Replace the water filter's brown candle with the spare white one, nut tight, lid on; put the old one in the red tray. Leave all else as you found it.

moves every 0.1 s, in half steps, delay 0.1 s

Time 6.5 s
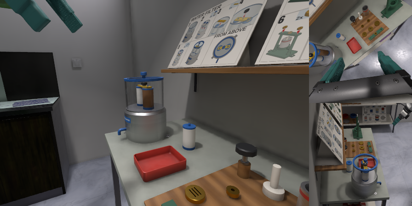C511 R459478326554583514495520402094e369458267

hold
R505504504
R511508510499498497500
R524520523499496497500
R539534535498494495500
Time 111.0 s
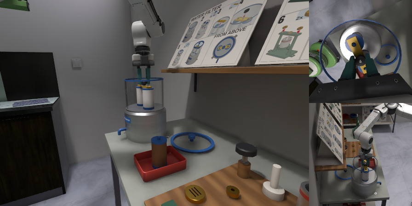C511 R488515430500600500600500501028e467427356

R500500500500612500500
R500500500500614500500
R500500500500614500500
R500500500500612500500
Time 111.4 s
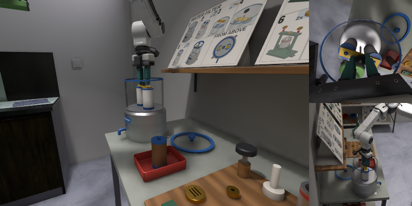C511 R488515430500600500570500428028e467424357

R500500500500612500500
R500500500500614500500
R500500500500614500500e499496506
R500500500500614500500
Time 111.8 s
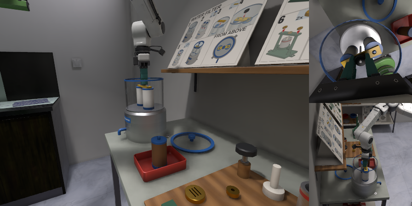C511 R488515430500600500496500400028e466421359

R500500500500614500500e501504498
R500500500500612500500
R500500500500612500500e499496502
R500500500500614500500e502506501
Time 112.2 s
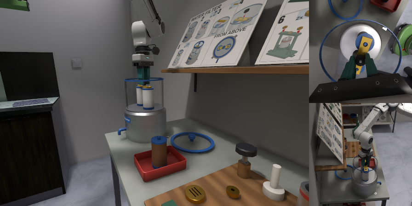C511 R488515430500600500425500434028e466421359

R500500500500606500510
R500500500500568500509
R500500500500526500500
hold
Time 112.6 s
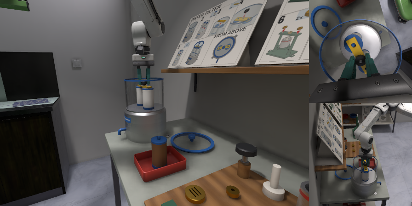C511 R488515430500600500401500489028e466421359

R500500500500500500500
hold
R500500500500492500500
R500500500500456500500
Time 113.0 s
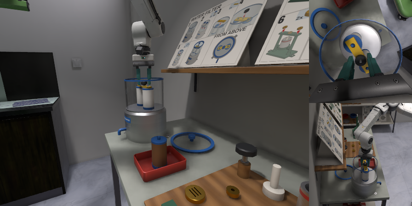C511 R488515430500600500401500489037e466421359

R500498500500414500500
R498498499500392500500
R498500499500388500500
R500500500500388500500
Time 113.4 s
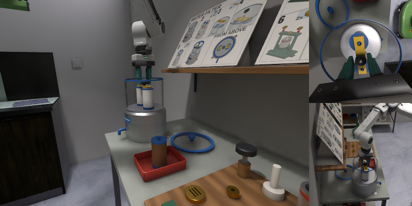C511 R488515430500600500425500434037e467424357

R500500500500388500500
R500500500500390500500
R500498500500390500500
R500498500500388500500
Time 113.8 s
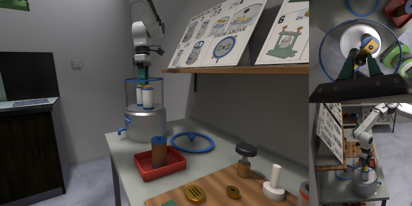C511 R488515430500600500494500400037e468428356

R500500500500388500500
R500500500500388500500
R500500500500388500500
R498500499500388500500
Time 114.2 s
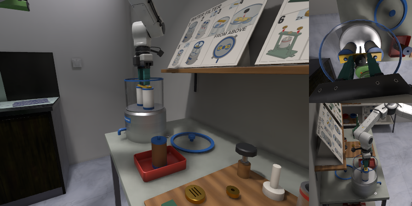C511 R488515430500600500568500427037e468431355

R500498500500388500500
R500498500502388501500
R500500500500388500500
R500500500500388500500
